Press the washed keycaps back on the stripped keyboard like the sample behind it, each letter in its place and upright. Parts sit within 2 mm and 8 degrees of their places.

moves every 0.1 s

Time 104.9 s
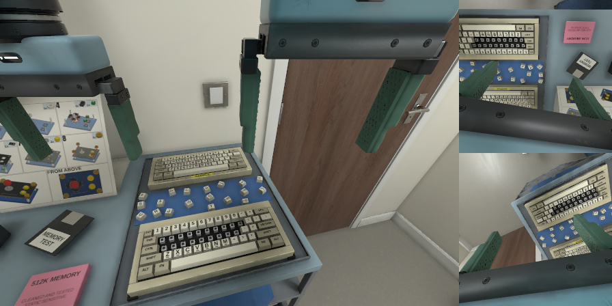C535 R520526290500600501400500500110e592497274 L455536299500600500400500500110e388504267

R500500500500500500460
R499506506500502500460 L493496497
R497516515499505500460 L483489491
R495527525499508500460 L471483485
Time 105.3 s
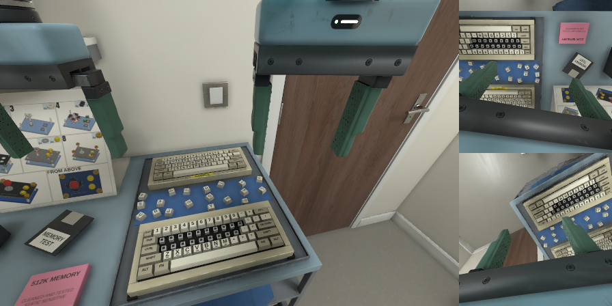C535 R519531294500600500400500505072e591498276 L450532296500600500400500500110e386504265

R494536534500511500460 L461480481
R493542539500513500461e493517515 L462483481
R493543539500513500500e490516515 L472488486
R494542540500513500500e489518516 L483494492
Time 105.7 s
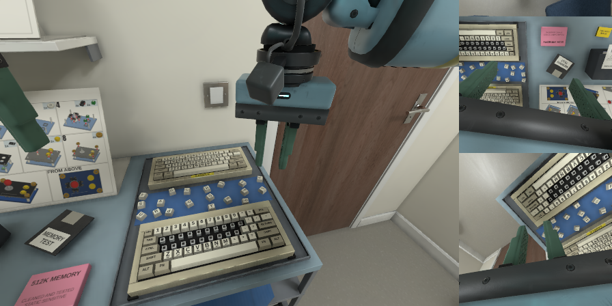C535 R517546309500600499402500522025e588506283 L437526290501600501400501500110e377507256

R494542540501513500500e487519516 L494498497
R493543540501513500500e485521516
R493543540501513500500e483522516
R493542540501513500500e481522515
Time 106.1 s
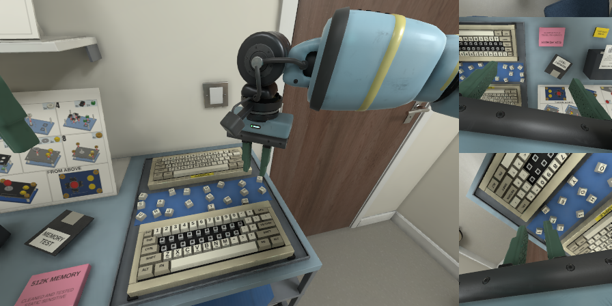C535 R514565326500600500409500541025e581515290 L435526289500600500400500500110e376508255

R493542540500513500500e479524514
R493543540500513500500e475526514
R493542541501513500500
R494535534501511500500
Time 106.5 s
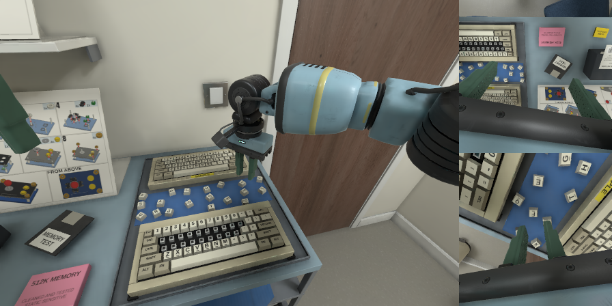C535 R511583344500600499419501558025e571526296 L435526289500600500400500500110e376508255

R495525524501507500500
R497514514501504500500
R498506506501502501500
R500502502
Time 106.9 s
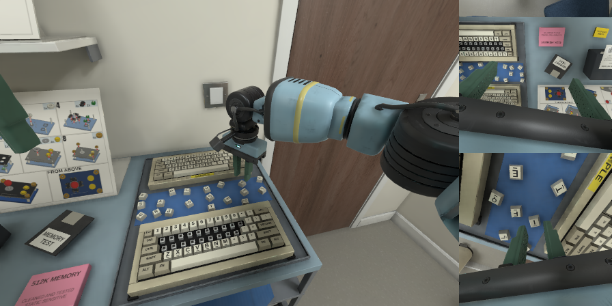C535 R510591351500600500423500564025e565532298 L435526289500600500400500500110e376508255

R500500501
hold
hold
R500501500
R501508499500501500500
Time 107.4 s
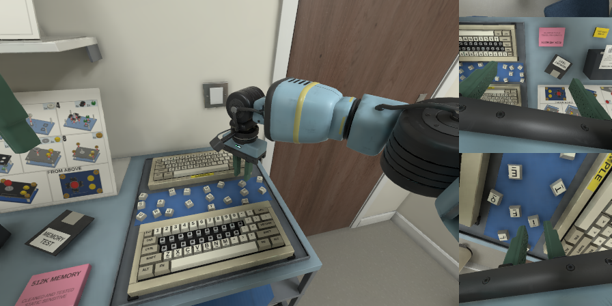C535 R510592351500600500423500564025e565532298 L435526289500600500400500500110e376508255

R501516498
R501516498
R500511499
R500506500
